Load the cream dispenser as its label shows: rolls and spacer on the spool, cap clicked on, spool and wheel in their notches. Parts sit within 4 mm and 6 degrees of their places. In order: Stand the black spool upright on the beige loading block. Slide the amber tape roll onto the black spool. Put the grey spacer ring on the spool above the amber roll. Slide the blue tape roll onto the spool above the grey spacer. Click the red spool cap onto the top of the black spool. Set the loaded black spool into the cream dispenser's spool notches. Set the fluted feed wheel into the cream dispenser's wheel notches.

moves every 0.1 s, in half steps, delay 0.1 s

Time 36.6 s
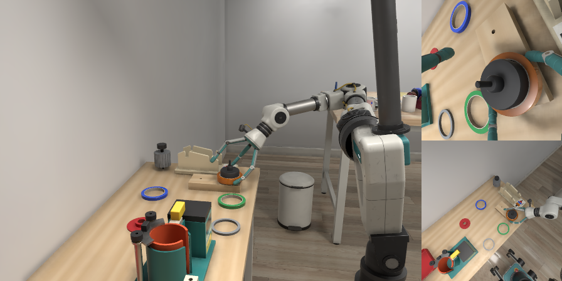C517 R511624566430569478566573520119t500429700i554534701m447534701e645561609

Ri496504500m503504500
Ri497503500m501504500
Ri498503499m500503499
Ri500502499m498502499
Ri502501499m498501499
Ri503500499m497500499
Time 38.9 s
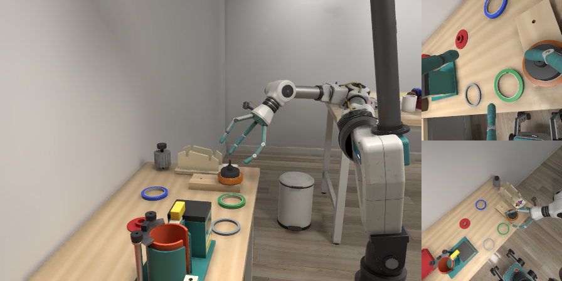C517 R517598550436569467561572532115t500436700i556532700m444532700e644562609

R484518358500466500500
R480532359500468500500
R480544364500468500500e365556510
R476556367500470500500e363552498
R476564373500470500500e370554489
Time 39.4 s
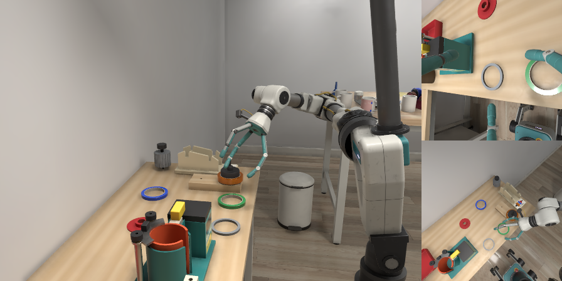C517 R515602522446569453552572545116t500436700i556532700m444532700e616574614

R476572384500474500500
R475576401500476500500
R481570426500482500500
R486560448500488500500
R491538471
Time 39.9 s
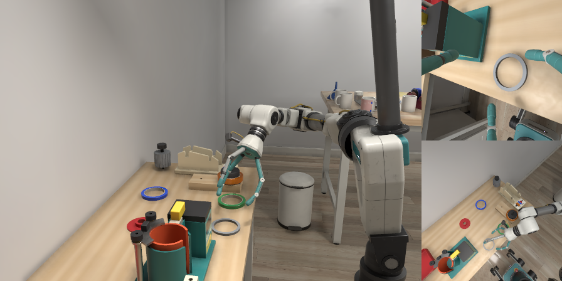C517 R510616499455569444543572554116t500436700i556532700m444532700e592585611

hold
hold
hold
hold
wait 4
R496518489
